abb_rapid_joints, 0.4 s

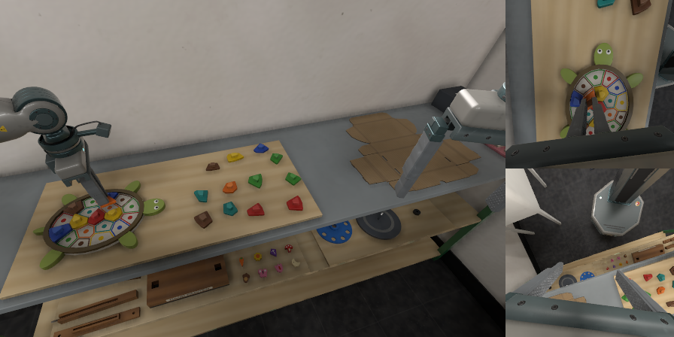R joints 104 52 -76 128 -68 103 -100, 439 -242 263, 0 0 -100, 0 100 0, 128. L joints 97 83 -102 120 -92 84 -13, 444 483 67, 0 0 -100, -77 -64 0, 13. Torso joints 641. Base. Camera 134 17 569, 69 14 -71, 20 -98 0
T_ROB_R: MoveAbsJ [103.7,51.8,-76.4,128.1,-67.8,103.5,-100.0], vmax, fine, tool0;
T_ROB_R: g_MoveTo 128.0;
T_ROB_L: MoveAbsJ [97.0,83.0,-102.5,120.4,-92.2,84.4,-12.8], vmax, fine, tool0;
T_ROB_L: g_MoveTo 12.9;
Set_torso [641.1];
Set_base [0.0,0.0,0.0];

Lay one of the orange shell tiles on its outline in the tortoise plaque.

T_ROB_L: MoveAbsJ [95.7,82.9,-103.0,120.3,-93.2,83.0,-12.7], vmax, fine, tool0;
T_ROB_L: g_MoveTo 0.4;
